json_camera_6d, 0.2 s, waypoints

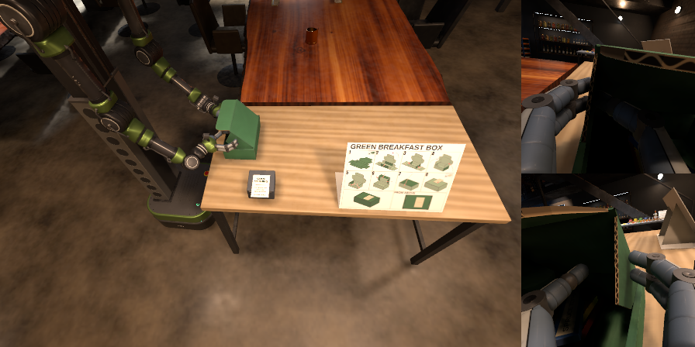R -129 -172 1201, 96 -28 1, 25 82 -51, 46, tips 0 -31 145, 12 31 146, -12 32 146. L -104 -330 1297, 98 1 -20, -13 81 -58, 0, tips 0 -10 139, 12 -23 147, -12 -25 145. Base. Camera 1817, -7 -56 -82
{"right": {"position": [-0.129, -0.172, 1.201], "rotation": [-0.135, -0.489, -0.862, 0.251, 0.825, -0.507], "gripper": 0.046, "thumb": [0.000, -0.031, 0.145], "index": [0.012, 0.031, 0.146], "middle": [-0.012, 0.032, 0.146]}, "left": {"position": [-0.104, -0.330, 1.297], "rotation": [-0.153, -0.589, -0.793, -0.127, 0.808, -0.576], "gripper": 0.000, "thumb": [0.000, -0.010, 0.139], "index": [0.012, -0.023, 0.147], "middle": [-0.012, -0.025, 0.145]}, "base": [0.000, 0.000, 0.000]}

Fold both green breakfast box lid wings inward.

{"right": {"position": [-0.130, -0.169, 1.200], "rotation": [-0.135, -0.493, -0.859, 0.254, 0.821, -0.511], "gripper": 0.045, "thumb": [0.000, -0.031, 0.145], "index": [0.012, 0.031, 0.146], "middle": [-0.012, 0.029, 0.146]}, "left": {"position": [-0.104, -0.330, 1.297], "rotation": [-0.147, -0.587, -0.796, -0.137, 0.809, -0.572], "gripper": 0.000, "thumb": [0.000, -0.021, 0.131], "index": [0.012, -0.004, 0.140], "middle": [-0.012, -0.013, 0.141]}, "base": [-0.001, 0.000, 0.001]}
